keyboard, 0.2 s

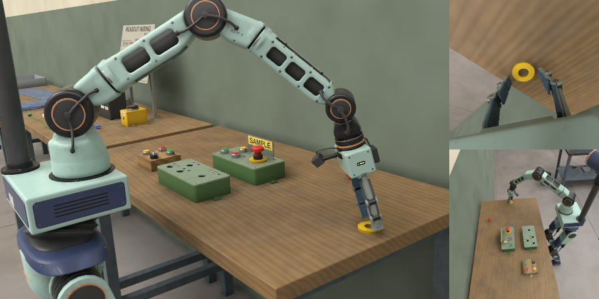R 313 487 1094, 25 97 1, -5 1 100, 70. Base. Camera 522, -2 27 96, 100 7 0

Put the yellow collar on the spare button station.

> f6 x4
